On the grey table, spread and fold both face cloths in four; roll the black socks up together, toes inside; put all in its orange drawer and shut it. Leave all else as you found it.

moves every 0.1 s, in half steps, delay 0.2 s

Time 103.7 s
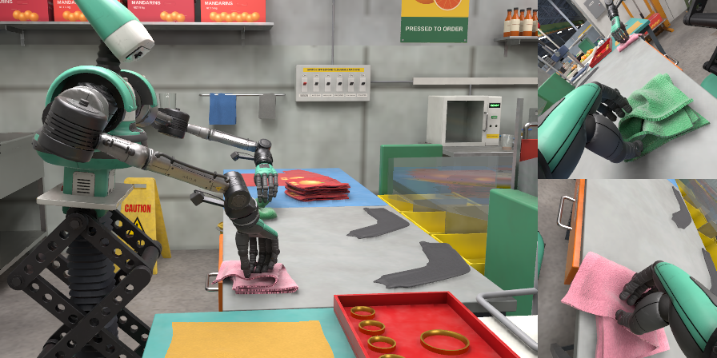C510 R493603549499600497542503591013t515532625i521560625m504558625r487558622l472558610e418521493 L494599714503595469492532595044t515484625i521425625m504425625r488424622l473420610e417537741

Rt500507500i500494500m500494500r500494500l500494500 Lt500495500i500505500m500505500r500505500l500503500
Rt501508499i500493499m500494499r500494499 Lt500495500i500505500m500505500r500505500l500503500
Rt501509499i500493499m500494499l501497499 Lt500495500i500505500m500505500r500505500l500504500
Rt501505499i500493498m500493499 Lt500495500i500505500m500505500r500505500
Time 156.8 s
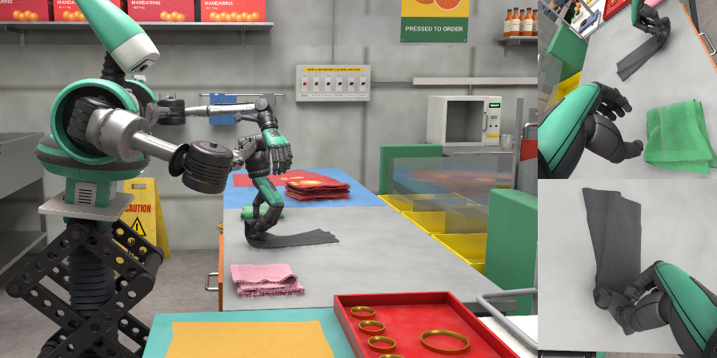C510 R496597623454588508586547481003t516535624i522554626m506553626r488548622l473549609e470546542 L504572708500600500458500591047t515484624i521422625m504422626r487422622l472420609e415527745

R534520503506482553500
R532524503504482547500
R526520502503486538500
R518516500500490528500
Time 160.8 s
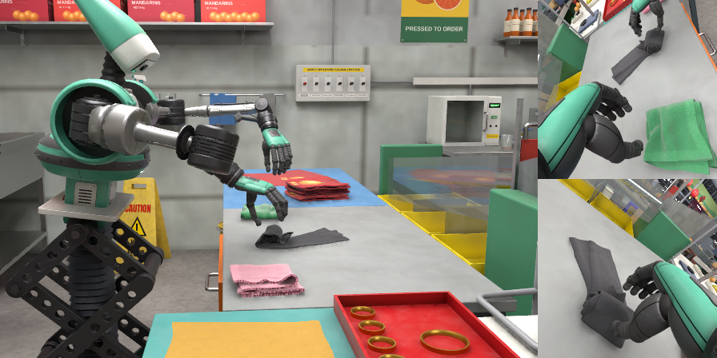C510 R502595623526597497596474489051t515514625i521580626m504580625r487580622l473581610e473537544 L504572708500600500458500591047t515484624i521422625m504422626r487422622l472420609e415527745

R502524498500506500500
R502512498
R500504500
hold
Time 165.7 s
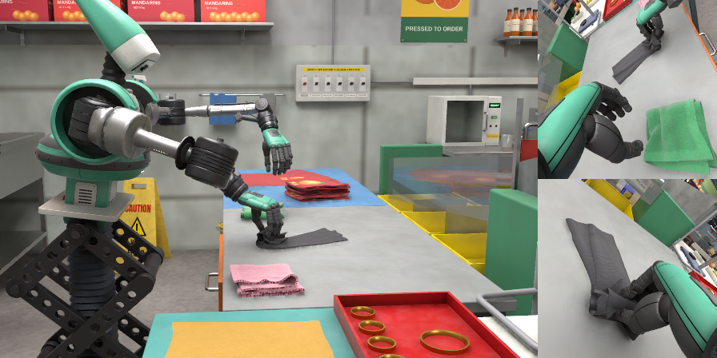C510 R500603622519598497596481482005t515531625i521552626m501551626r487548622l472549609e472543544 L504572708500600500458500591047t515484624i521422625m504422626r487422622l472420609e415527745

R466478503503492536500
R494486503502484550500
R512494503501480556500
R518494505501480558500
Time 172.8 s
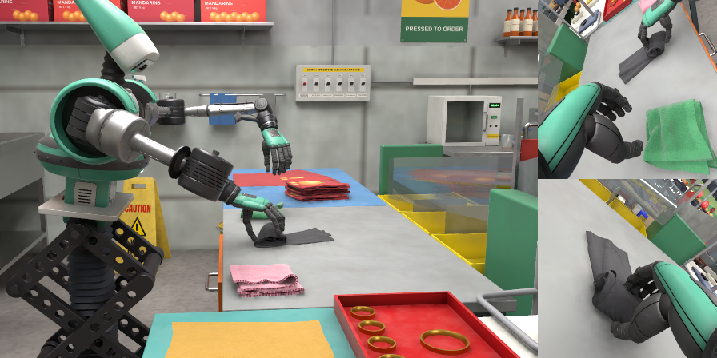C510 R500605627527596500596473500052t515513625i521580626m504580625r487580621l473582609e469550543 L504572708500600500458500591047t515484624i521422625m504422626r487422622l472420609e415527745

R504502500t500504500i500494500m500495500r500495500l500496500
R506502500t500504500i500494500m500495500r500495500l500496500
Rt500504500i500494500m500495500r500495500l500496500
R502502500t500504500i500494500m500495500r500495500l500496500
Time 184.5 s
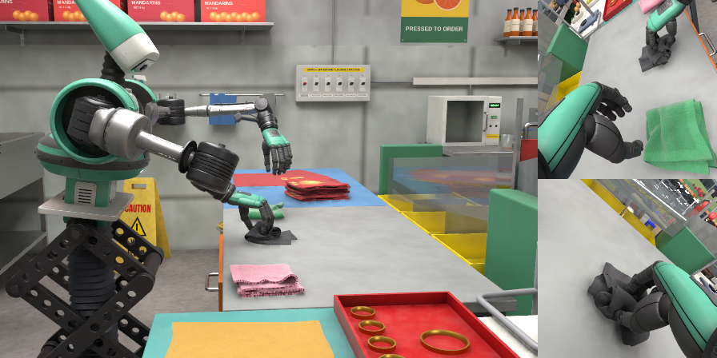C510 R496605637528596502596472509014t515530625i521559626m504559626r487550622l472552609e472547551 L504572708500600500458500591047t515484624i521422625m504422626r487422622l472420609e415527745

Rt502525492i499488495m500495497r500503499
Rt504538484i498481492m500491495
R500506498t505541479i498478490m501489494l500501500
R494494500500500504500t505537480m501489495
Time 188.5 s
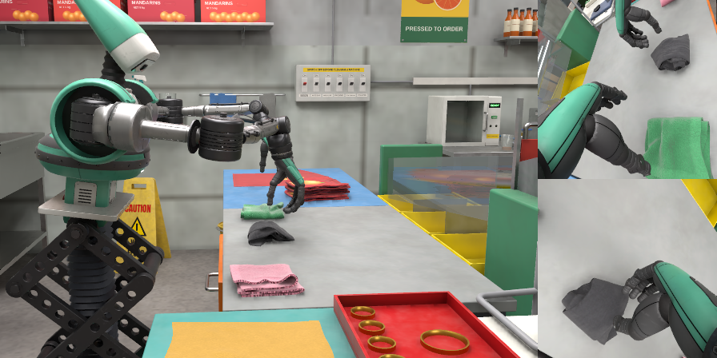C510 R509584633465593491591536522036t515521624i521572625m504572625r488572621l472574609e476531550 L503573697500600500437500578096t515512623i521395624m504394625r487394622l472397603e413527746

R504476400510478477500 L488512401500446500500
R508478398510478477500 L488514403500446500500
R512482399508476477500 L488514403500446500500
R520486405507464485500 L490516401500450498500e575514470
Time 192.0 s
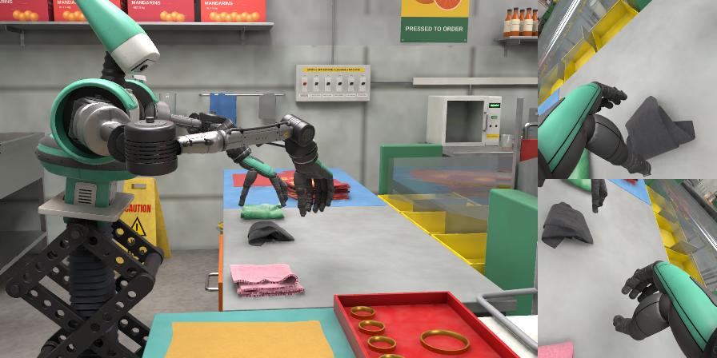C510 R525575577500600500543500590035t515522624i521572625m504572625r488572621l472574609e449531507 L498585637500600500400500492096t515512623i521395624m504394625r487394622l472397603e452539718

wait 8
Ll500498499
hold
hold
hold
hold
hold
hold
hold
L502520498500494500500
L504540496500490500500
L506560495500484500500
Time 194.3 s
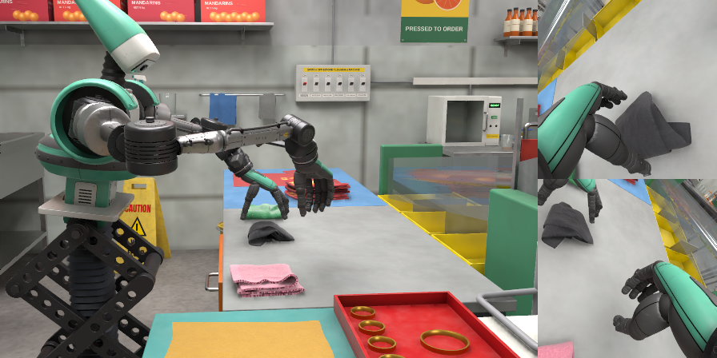C510 R525575577500600500543500590035t515522624i521572625m504572625r488572621l472574609e449531507 L499596636499600500402499482096t515512623i521395624m504394625r487394622l472396602e453545714

L502526498500492500500
L502514498
L500504498
hold
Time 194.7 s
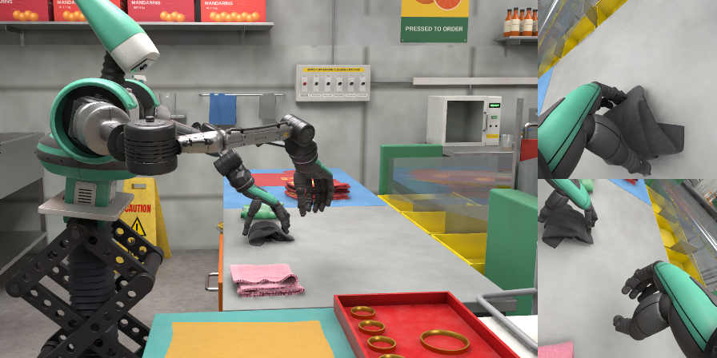C510 R525575577500600500543500590035t515522624i521572625m504572625r488572621l472574609e449530507 L500605635500600500404500474096t515512623i521395624m504394625r487394622l472396602e453549711

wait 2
Lt500495501i500503501m500501500l500501500
Lt500488502i500509501m500507500r500506500l500505503
Lt500483501i500514501m500512500r500511500l500508504
Lt500486500i500512500m500512500r500511500
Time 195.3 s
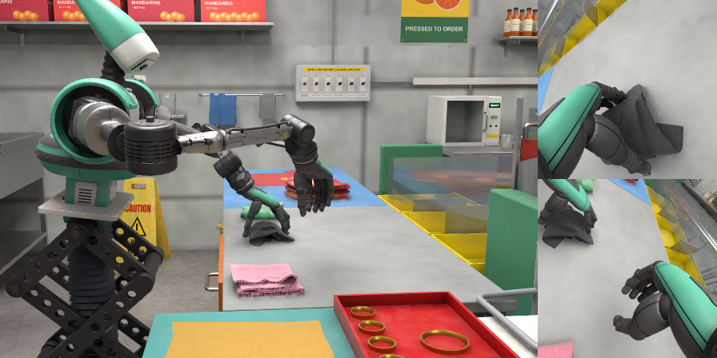C510 R525575577500600500543500590035t515522624i521572625m504572625r488572621l472574609e449530507 L500606635500600500404500474096t515510623i521396625m504394625r487394622l472397603e454549711

Lt500489500i500511500m500512500r500511500l500507503
Lt500488500i500511500m500512500r500511500l500506503
Lt500485500i500512500m500512500r500511500l501510503
Lt500486500i500511500m500512500r500511500l501514502
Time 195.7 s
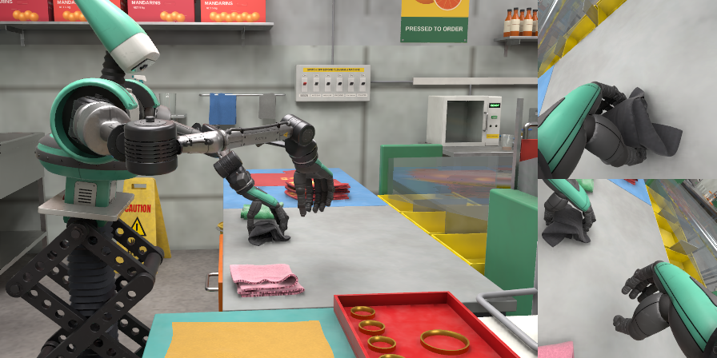C510 R525575577500600500543500590035t515522624i521572625m504572625r488572621l472574609e449530507 L500606635500600500404500474067t515493624i521412626m504409625r487408622l472405607e454549711

Lt500490500i500512500m500512500r500511500l500514501
Lt500491500i500512500m500512500r500512500l500510500
Li500506500m500511500r500512500l500510499
Lt500497500i500506500m500505500r500506499l500509500
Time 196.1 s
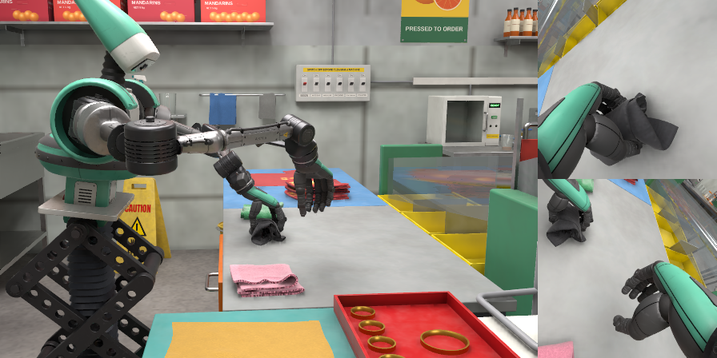C510 R525575577500600500543500590035t515522624i521572625m504572625r488572621l472574609e449530507 L500606635500600500404500474041t515480624i521424626m504422625r487420622l473420610e454549711

Lt500497500m500504500r500506499l500504500
Lt501490497i500508498m500503499r500508500l500506500
Lt502476493i500514496m500507498r500508500l500506500
Lt502471490i499517495m500508497r500506500l500507500
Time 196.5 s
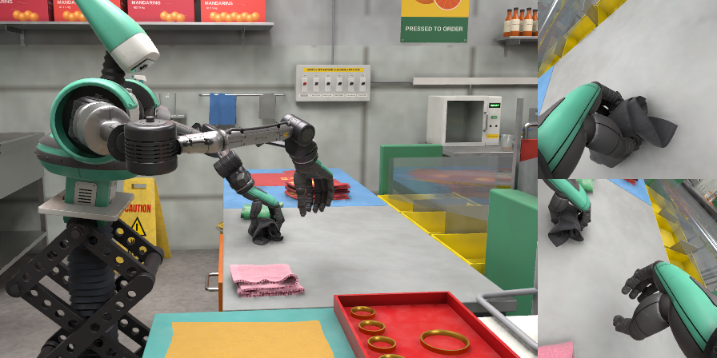C510 R525575577500600500543500590035t515522624i521572625m504572625r488572621l472574609e449530507 L500606635500600500404500474029t515476625i521432626m504432625r487431621l472430609e454549711

Lt501480494i499512497m500505499
Lt501487496i499510498r500503500l500503500
Lt501492498i500508498m500503500r500504500
Lt500495499i500506499m500502500r500505499l500503500
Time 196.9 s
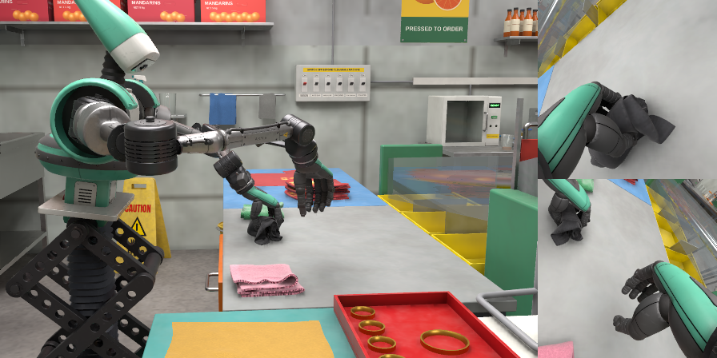C510 R525575577500600500543500590035t515522624i521572625m504572625r488572621l472574609e449530507 L500606635500600500404500474016t515467623i520436625m504435625r487437622l472437609e454549711

Lt500495499
Lt500496499i500505499
hold
R497504508502504498500t500504500i500495500m500495500r500496500l500496500 L500492500500502500500t500496499r501503500
R492512525504514494500t501507499i500496499m500498499 L500470500500506500500t500497500i500504499
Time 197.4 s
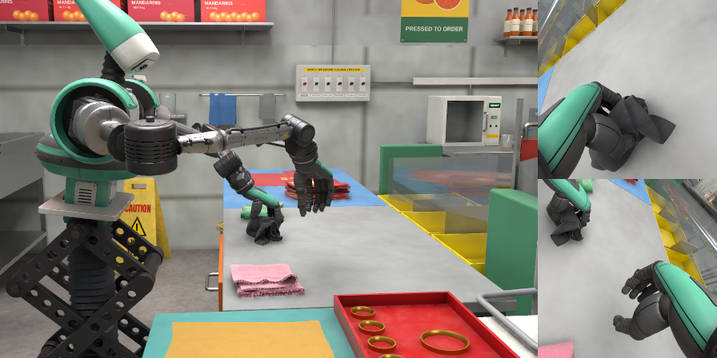C510 R525575577500600500543500590035t515522624i521572625m504572625r488572621l472574609e449530507 L500606635500600500404500474019t515470624i521436626m504436625r487440622l472440610e454549711

R486522545505524490500t500501500i500499500m500499500r500499500l500499500 L500442502500512500500m500501500
R481530563507534487500t500503500i500498500m500499500r500498500l500499500e491502493 L500418502500518500500t499497499i500503499e502458522
R478536574511540483500t501514496i500492498m500495499e496506498 L499410510500524500500t499496499l500501500e497450532
R477536578514542481500t500499500i501500500m500499500 L502416522500532500500
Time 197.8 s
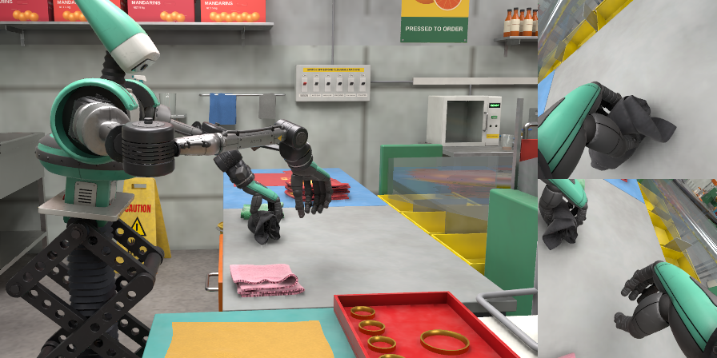C510 R524578583505600502554495584029t515526624i521569625m504570625r488570621l472571609e447531506 L500598635500600500402500480021t516473625i521436626m504436625r488441622l472440609e454544713

R475538582514542481500t501509498i500495499m500497499 L505434537500542500500t499497500
R477536582512542481500t499493502i500504501m500501501 L506452551500550502500i500503500
R477536582512542481500 L507468559500556502500
R479534583514542479500 L509474565498558500500
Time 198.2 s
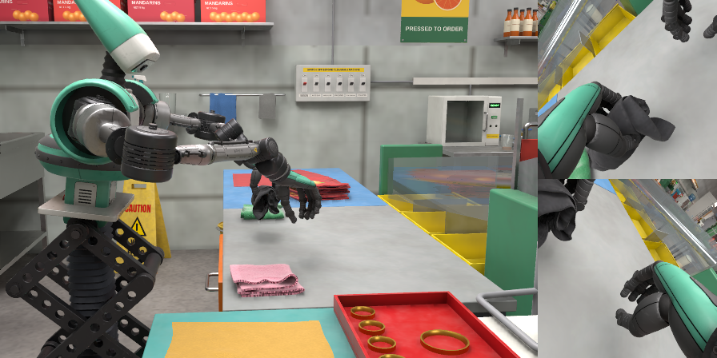C510 R520585598517598507572483567021t516531623i521565625m504567625r488568621l472570609e448535507 L501583639500600500400500501021t516473625i521437625m504437625r488442622l472441610e450537721

R479536583514542479500 L508478567498558500500t499496499r500502499l500501500
R479536581512544481500 L508478569498558500500i500503499
R480534577511542483500e526578598 L509480565500556500500
R480530569509536483500e518564594 L507482559500550498500
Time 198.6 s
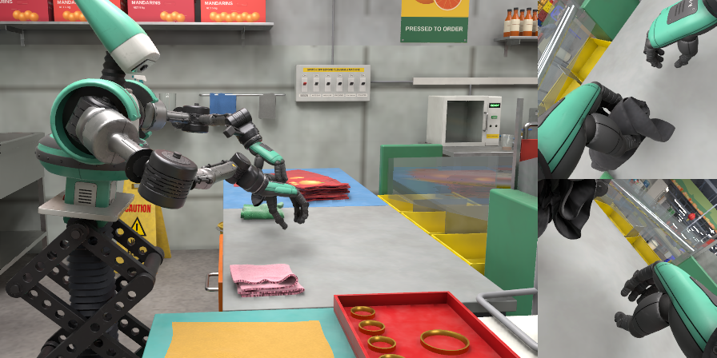C510 R515593615532594509585467541025t515527624i521567625m504567625r488568621l472570609e455550518 L502577652499600500409499541022t516473625i521437626m504437625r488442622l472441610e436532735

R483526557507530485500e511552583 L506484547500542498500
R487520541507522491500 L503490534500530500500
R492512527504516494500 L502494524500520502500
hold
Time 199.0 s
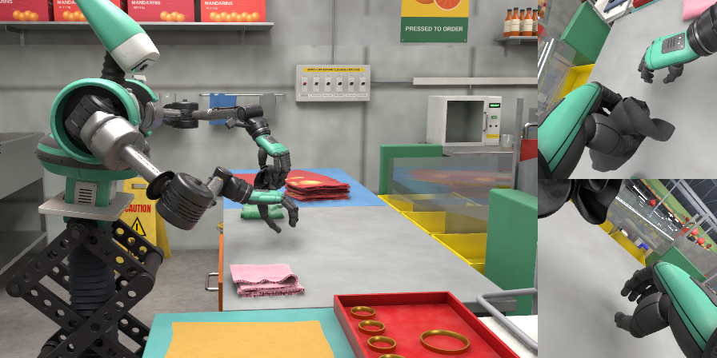C510 R512600631545589505588455513026t515527624i521567625m504567625r488568621l472570609e459566540 L504573665500600500431500572021t516473625i521437626m504437625r487442622l472442610e427530741

L500498502500504500500
R500500498
hold
hold
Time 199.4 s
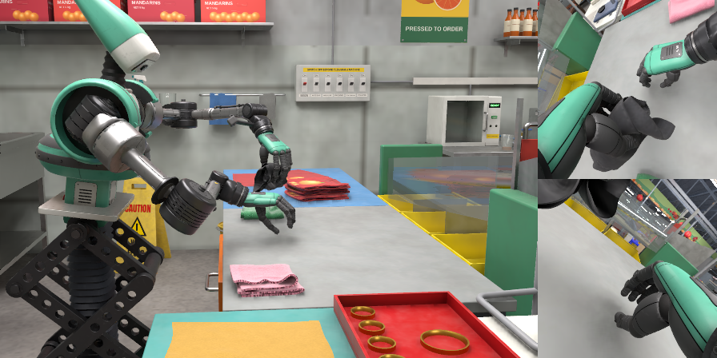C510 R511601633547588504588453508026t515527624i521567625m504567625r488568621l472570609e459567543 L504572668500600500436500577021t516473625i521437626m504437625r487442622l472442610e426530741

hold
B498500500
B496500500
B495499500
B494499500
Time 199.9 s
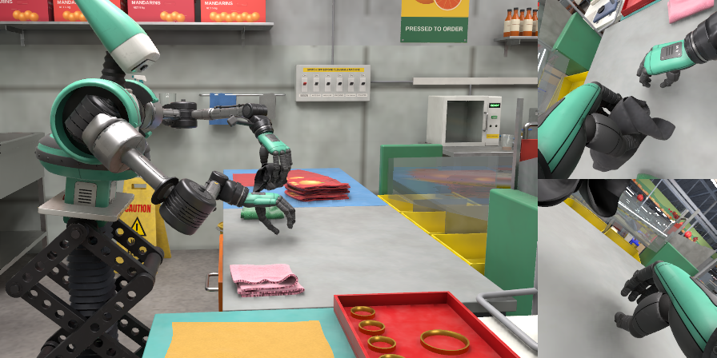C510 R511601633546589504588453508026t515527624i521567625m504567625r488568621l472570609e459567543 L504572668500600500436500577021t516473625i521437626m504437625r487442622l472442610e426530741

B493499500
B492500500
B492499500
B491499500
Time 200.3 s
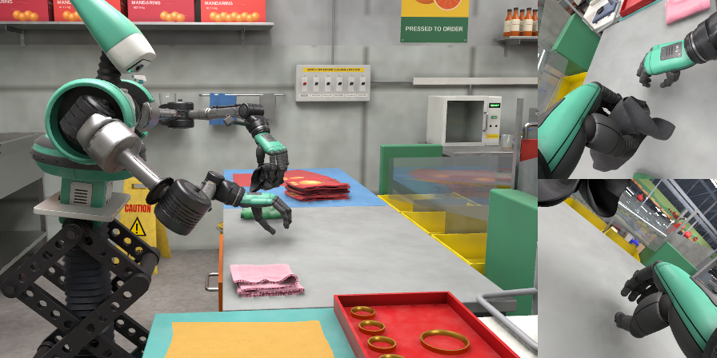C510 R508601632546588504588453508026t515527624i521567625m504567625r488568621l472570609e455567543 L501572667500600500436500576021t516473625i521437626m504437625r487442622l472442610e423530740

B490499500
B489499500
B489499500
B489499500
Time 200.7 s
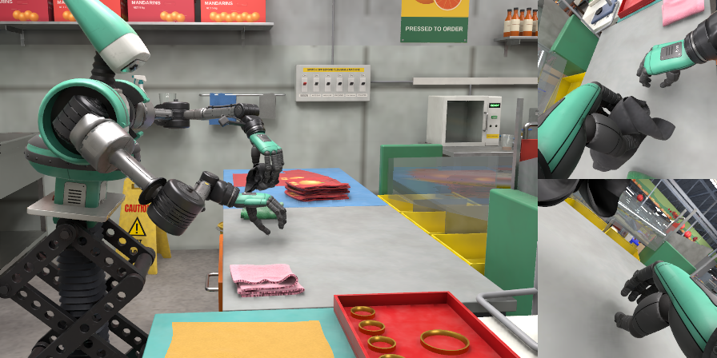C510 R504601632546588504588453508026t515527624i521567625m504567625r488568621l472570609e453567542 L497572666500600500436500577021t516473625i521437626m504437625r487442622l472442610e420530740

B490499500
B490499500
B490499500
B490499500
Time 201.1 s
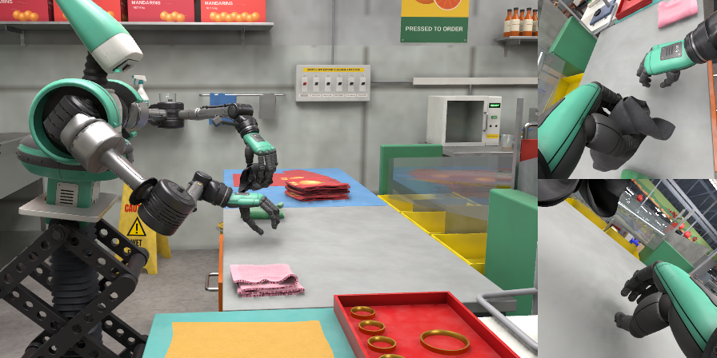C510 R499601631547588504588453508026t515527624i521567625m504567625r488568621l472570609e447567541 L492572665500600500436500576021t516473625i521437626m504437625r487442622l472442610e414530739

B491499500
B493500500
L500500500 B494500500
B495500500
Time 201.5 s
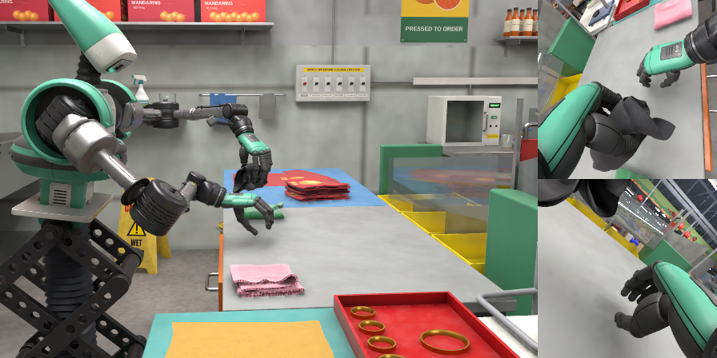C510 R495601630547588504588453508026t515527624i521567625m504567625r488568621l472570609e443567541 L488572665500600500436500576021t516473625i521437626m504437625r487442622l472442610e411530738

B496499500
B497499500
hold
hold
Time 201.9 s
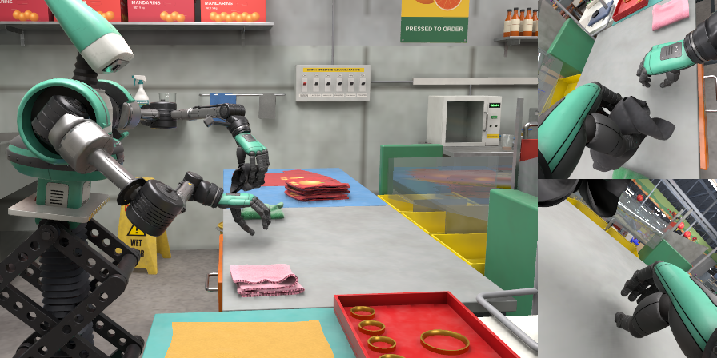C510 R494601630547588504588453508026t515527624i521567625m504567625r488568621l472570609e442567540 L487572664500600500436500576021t516473625i521437626m504437625r487442622l472442610e409530738

B499500500
B497500500
B496500500
B494500500
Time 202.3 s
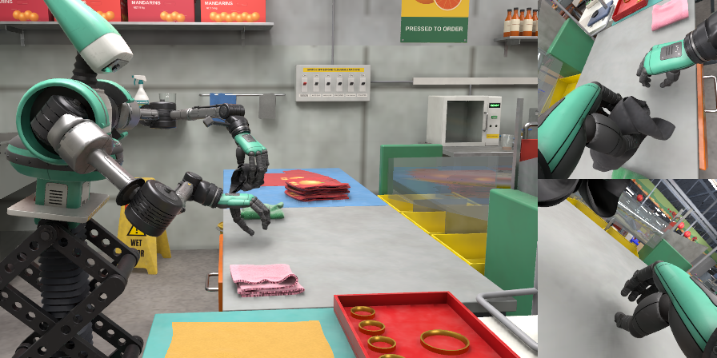C510 R493601630546589504588453508026t515527624i521567625m504567625r488568621l472570609e441567540 L486572664500600500436500576021t516473625i521437626m504437625r487442622l472442610e408530738

B493499500
B492499500
B492499500
B491499500
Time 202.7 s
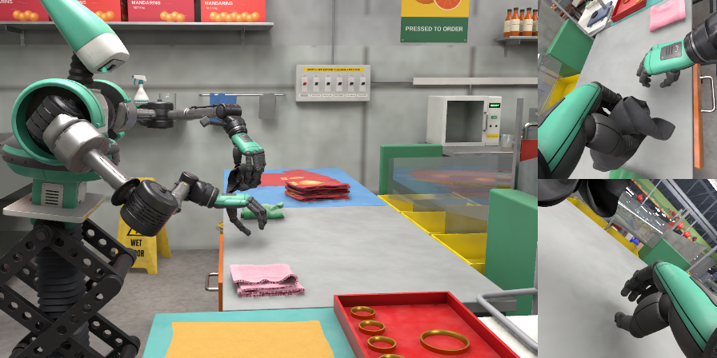C510 R491601629546588504588453508026t515527624i521567625m504567625r488568621l472570609e439567540 L484572664500600500436500576021t516473625i521437626m504437625r487442622l472442610e406530737

B490499500
B489499500
B489499500
B490499500
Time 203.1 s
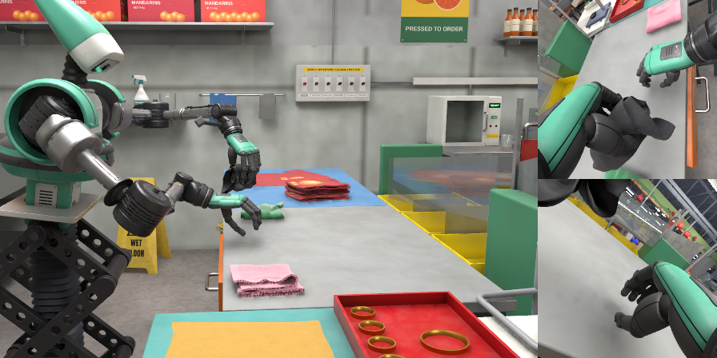C510 R486601628546588504588453508026t515527624i521567625m504567625r488568621l472570609e434567539 L479572663500600500436500577021t516473625i521437626m504437625r487442622l472442610e401530736

B490499500
B490499500
B490499500
B490499500
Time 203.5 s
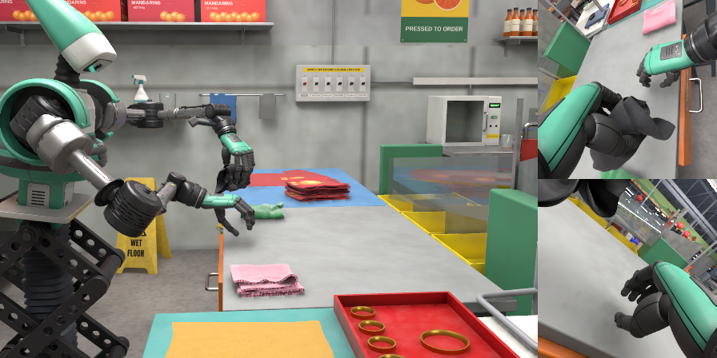C510 R483601628546588504588453508026t515527624i521567625m504567625r488568621l472570609e431567538 L476572662500600500436500576021t516473625i521437626m504437625r487442622l472442610e398530736

B491499500
B493500500
B494500500
B495500500
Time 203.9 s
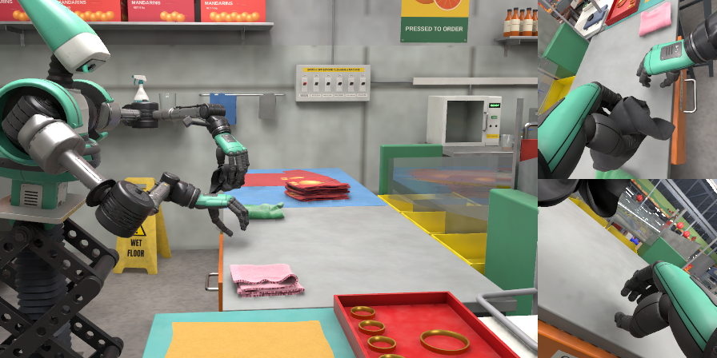C510 R478601627547588504588453508026t515527624i521567625m504567625r488568621l472570609e427567537 L471572662500600500436500576021t516473625i521437626m504437625r487442622l472442610e394530735

B496499501
B497499500
hold
hold
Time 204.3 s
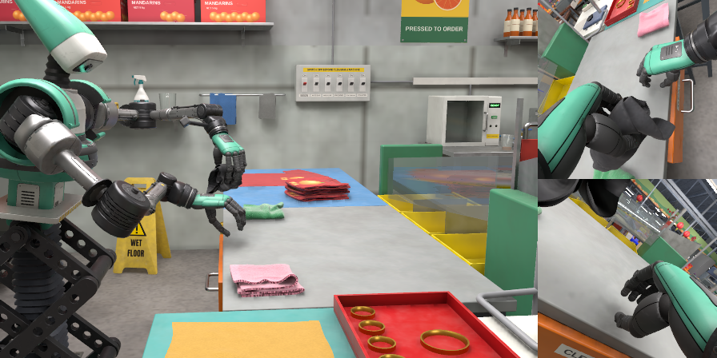C510 R477601627547588504588453508026t515527624i521567625m504567625r488568621l472570609e425567537 L470572662500600500435500576021t516473625i521437626m504437625r487442622l472442610e392530735

B499500501
B497500501
B495500500
B494500499
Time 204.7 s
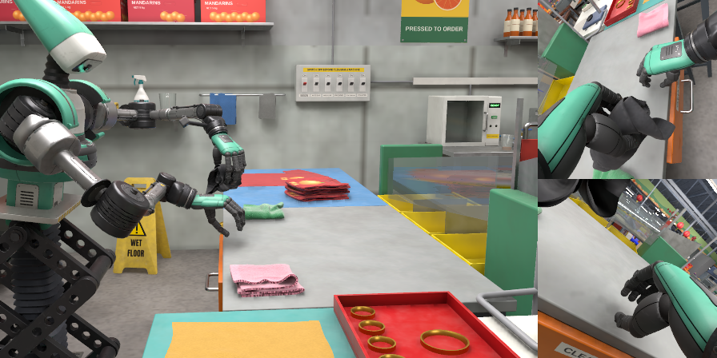C510 R476601627546588504588453508026t515527624i521567625m504567625r488568621l472570609e424567537 L469572662500600500435500576021t516473625i521437626m504437625r487442622l472442610e391530735

B493499500
B493499500
B492499500
B491500500
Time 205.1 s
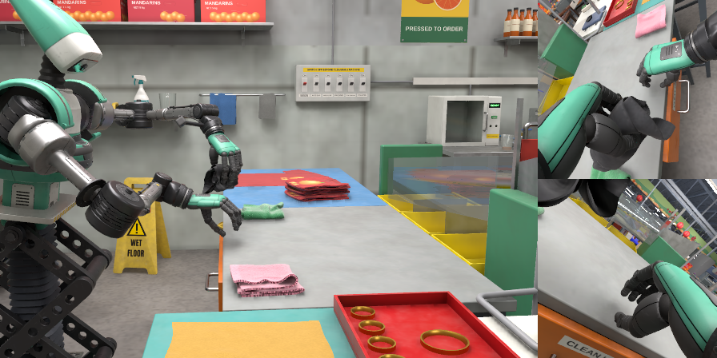C510 R473601626546588504588453508026t515527624i521567625m504567625r488568621l472570609e421567537 L466572661500600500436500576021t516473625i521437626m504437625r487442622l472442610e388530734

B490499500
B489499500
B489499500
B489499500
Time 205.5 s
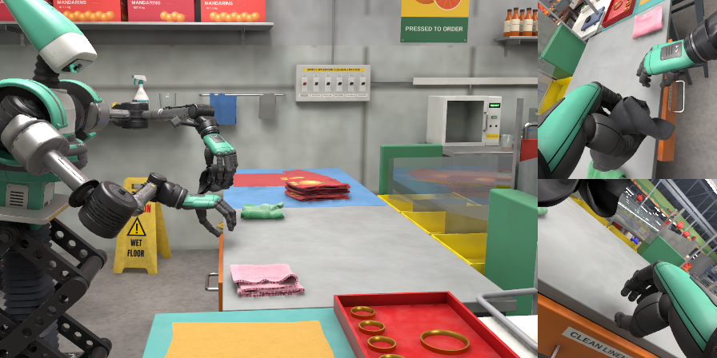C510 R470601626546588504588453508026t515527624i521567625m504567625r488568621l472570609e418567536 L463572660500600500436500576021t516473625i521437626m504437625r487442622l472442610e385530734

B490499500
B490499500
B490499500
B490499500
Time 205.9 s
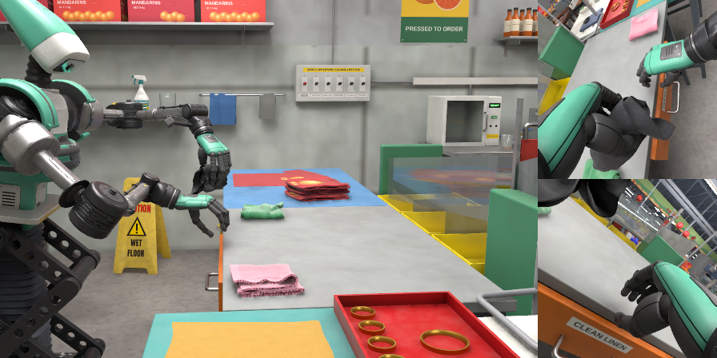C510 R465601625546588504588453508026t515527624i521567625m504567625r488568621l472570609e413567535 L458572659500600500436500576021t516473625i521437626m504437625r487442622l472442610e380530733

B491499500
B492499500
B494499500
B495500500
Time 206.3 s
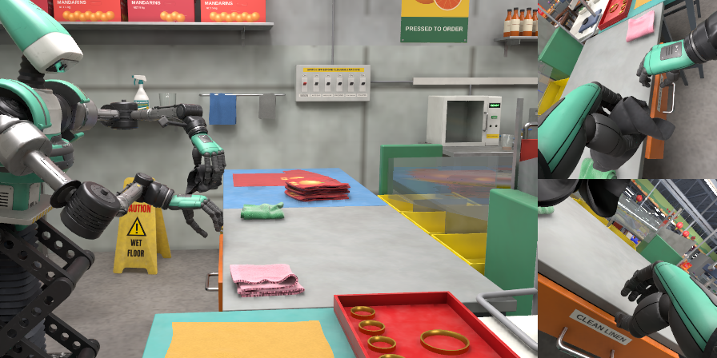C510 R461601624547588504588453508026t515527624i521567625m504567625r488568621l472570609e409567534 L454572659500600500436500576021t516473625i521437626m504437625r487442622l472442610e376530732

B496500500
B497500500
hold
B496500500
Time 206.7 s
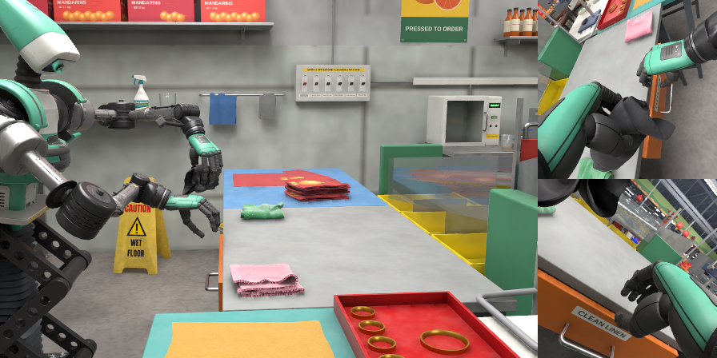C510 R459601624547588504588453508026t515527624i521567625m504567625r488568621l472570609e407567534 L452572659500600500436500576021t516473625i521437626m504437625r487442622l472442610e374530732

B490499500
B484498500
B487498501
hold
